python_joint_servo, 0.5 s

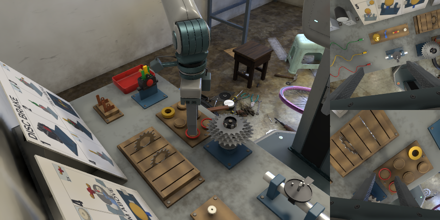R joints 102 17 -110 92 -79 74 109, 621 -35 902, 0 0 -100, -62 -79 1, 57. L joints 128 49 -109 93 -65 99 -138, 589 343 1163, 0 0 -100, 0 -100 0, 128. Torso joints 660. Base. Camera 926 420 1430, -33 -68 -66, -86 50 -8
right.servo_j([1.780, 0.292, -1.916, 1.599, -1.371, 1.288, 1.910])
right.gripper.move(0.057)
left.servo_j([2.239, 0.848, -1.905, 1.616, -1.135, 1.732, -2.409])
left.gripper.move(0.128)
torso.move(0.660)
base.move(0.000, 0.000, 0.000)

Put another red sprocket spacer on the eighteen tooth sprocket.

right.servo_j([1.755, 0.289, -1.930, 1.596, -1.399, 1.266, 1.916])
left.servo_j([2.238, 0.846, -1.905, 1.615, -1.135, 1.732, -2.410])
